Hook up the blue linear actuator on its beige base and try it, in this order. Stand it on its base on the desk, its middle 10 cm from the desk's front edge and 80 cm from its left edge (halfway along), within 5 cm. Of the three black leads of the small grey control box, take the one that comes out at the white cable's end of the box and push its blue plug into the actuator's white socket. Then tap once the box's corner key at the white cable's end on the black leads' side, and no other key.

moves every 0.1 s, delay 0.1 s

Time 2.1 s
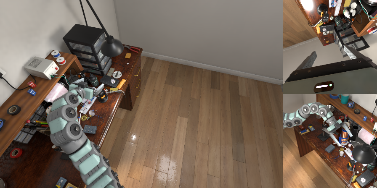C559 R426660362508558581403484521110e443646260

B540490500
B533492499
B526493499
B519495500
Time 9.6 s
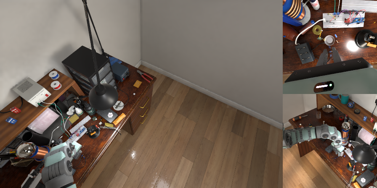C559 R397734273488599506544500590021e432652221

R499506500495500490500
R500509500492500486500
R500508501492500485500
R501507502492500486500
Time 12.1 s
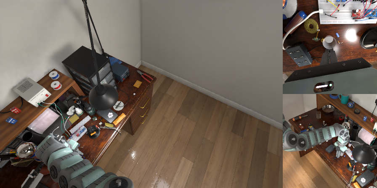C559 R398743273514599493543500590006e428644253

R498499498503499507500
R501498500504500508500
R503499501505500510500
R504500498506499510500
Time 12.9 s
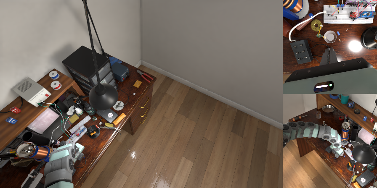C559 R398742271483599505540502592006e429644224

R501499496509497521500e523520467
R499498500510497523500e528527473
R498498501510496525500
R498498500510496527500
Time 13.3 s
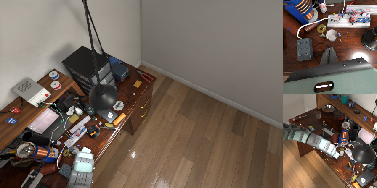C559 R398741270452586515535503594006e438652211

R497498500510496528500
R495498498509496528500
R495498499509495528500
R496498499508495527500
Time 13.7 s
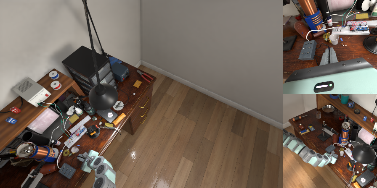C560 R397740270420557521528503596006e453668206

R499498499507496525500
R499497499506496521500
R500498498505496517500
R501498500505497514500
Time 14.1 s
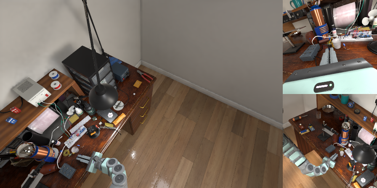C559 R396740269405524521522501598006e467683212

R501498500503498511500
R501499499501498506500
R500500498500498500500
R498500497499498494500
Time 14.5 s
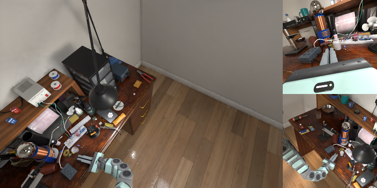C559 R396739269403510520520500598006e476688221

R495501495498499489500
R495501495497500486500
R495502493496501482500
R495502493495501478500e464472475
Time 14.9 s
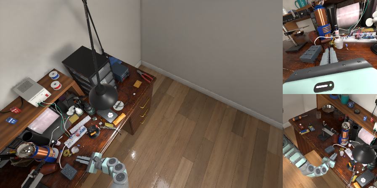C559 R395740267406528517518500598006e468684214

R495503491495501477500
R496503493495501478500
R496502493496501481500
R497501496497501486500
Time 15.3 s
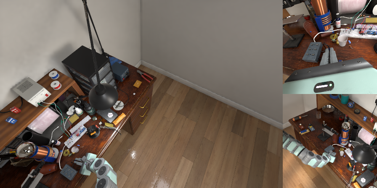C559 R393740264420558515518500598006e455671205

R499501497498501492516
R499501499499500496500
hold
R500500500
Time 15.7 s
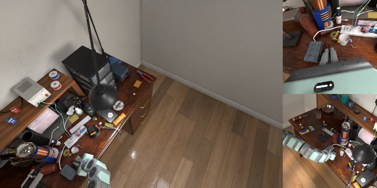C559 R393740263427567514519500598013e450665203

hold
hold
hold
hold
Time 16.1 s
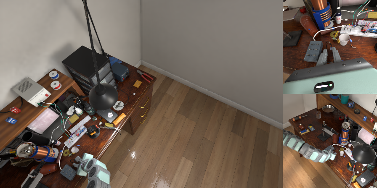C559 R393740263427567514519500598022e450665203

R504497498
R509493495
R512488485498500498500
R510486475494500496500
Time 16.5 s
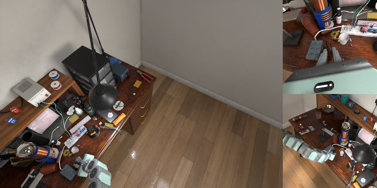C559 R396738261427567513519501598022e451664202

R495489464489500493500
R479493456485500491500
R470494450484500490500e486477485
R470495448484500489522e494490484
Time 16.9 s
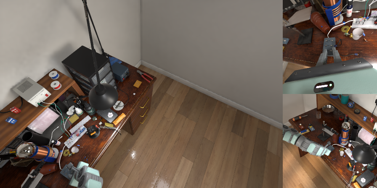C559 R392733244436577501520515597022e447654195

R472496447486501488500e498498482
R472496448489502488500e500501481
R475498445492504488500e500502479
R476498446495505487500e499504480
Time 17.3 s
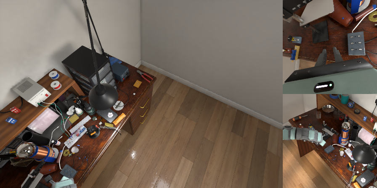C559 R380732221451586487526528592032e445651187

R477499444497506488500e497506482
R477500445499506489500e490498481
R478499445501507490500e488495479
R478497445504509492500e488494476
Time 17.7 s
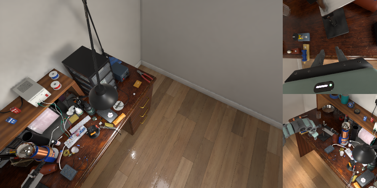C559 R371732197467594489539524589044e442652179

R479496447508511495500
R479495446510511497500
R481494451510510499500
R483493458510509500500
